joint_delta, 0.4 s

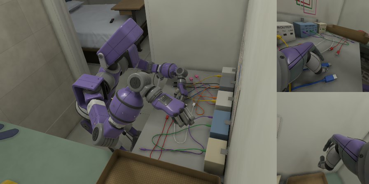R joints 114 51 -35 96 38 -97 45, 607 -368 447, 46 -6 -89, 78 -45 43, 10, tips 17 29 107, 18 65 108, 7 43 74, -10 41 66. L joints 35 47 -9 103 99 -73 -13, 405 177 24, -39 -56 -73, -78 62 -5, 15, tips 15 -26 124, 15 -67 125, 6 -44 74, -10 -40 66. Torso joints 398. Base. Camera 724 -865 1015, -39 68 -62, 91 38 -15

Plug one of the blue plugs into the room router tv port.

R500500500500500500500501t500499500i500501500m500500500r500500499 L496491493490492507487500t500498500i500502500m500500500r500500499 B500500500
